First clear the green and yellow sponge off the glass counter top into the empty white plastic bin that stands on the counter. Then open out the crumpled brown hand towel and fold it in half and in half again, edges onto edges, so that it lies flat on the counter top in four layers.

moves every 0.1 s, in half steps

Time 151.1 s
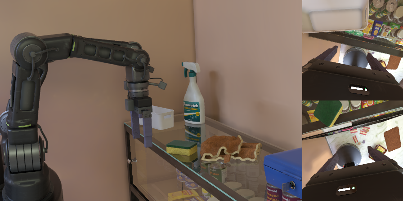C511 R485603611500600500535500406110e411520573 L478603714500600500535500406110e397529690

R498498498500500500460 L498498498
R504496487502498498460 L502494489502498498500
R511492470503498493460 L509488472503494493500
R514492457504496491500e528528387 L513482461503492493500
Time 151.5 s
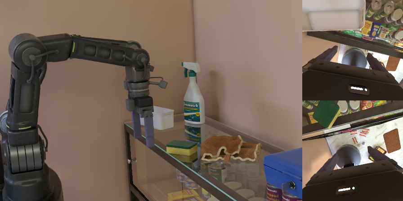C511 R487602607503600501536500407106e412521567 L479602710503600501537500407110e396528689

R516494454504496491500e552556354 L515480459503490493500
R522492453504498489460e541558380 L517482458502490491500
R519494458502496491460e513538430 L517482458502490491500
R516490456502496491460e490520459 L513482461502490491500
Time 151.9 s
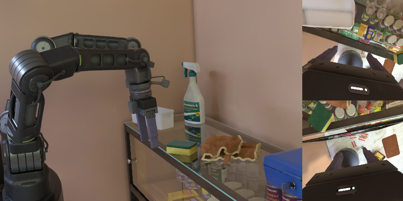C511 R492601597510599505539501408070e419532541 L484598701508600504545500411110e394527686

R524488443506494487460e476518460 L521482447504488489500
R534484422507492482465e463520454 L533480427506482487500
R540482409508492480500e456518459 L543482413508478486500
R542482407508492480500e454512472 L547490412508478486500
